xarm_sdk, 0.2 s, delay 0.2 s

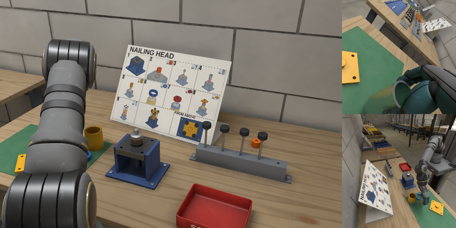R 515 382 110, -1 -1 -100, 23 97 -1, 37, tips 13 14 105, 20 63 105, 6 62 105. Base. Camera -174 -268 605, 82 33 -47, 38 -92 0
arm.set_servo_cartesian([514.5, 381.5, 110.0, -179.4, -0.4, 166.8])
arm.set_gripper_position(386)
arm.move_thumb(12.6, 13.6, 104.5)
arm.move_index(20.2, 63.2, 105.1)
arm.move_middle(5.7, 62.5, 105.2)
base.move(0.0, 0.0, 0.0)

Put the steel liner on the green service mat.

arm.set_servo_cartesian([516.7, 405.5, 60.9, -179.9, 0.1, 168.9])
arm.set_gripper_position(230)
arm.move_thumb(15.6, 35.6, 99.5)
arm.move_index(18.8, 51.0, 102.4)
arm.move_middle(5.4, 51.3, 102.0)
